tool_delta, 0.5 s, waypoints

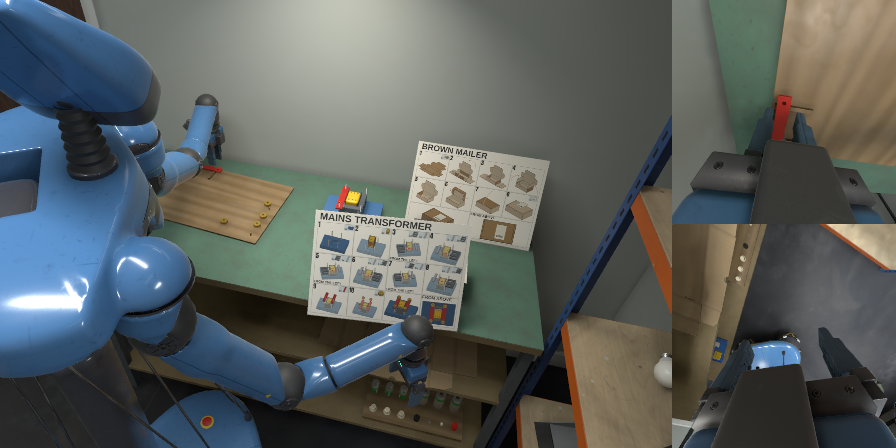R 219 1104 655, 0 100 0, 38 0 -93, 94. L -419 1006 1523, 0 100 0, -33 0 -94, 30. Base. Camera 1936, 3 65 76, 100 -4 0

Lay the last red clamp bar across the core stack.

R500500500 L504500542500500499500 B500500500
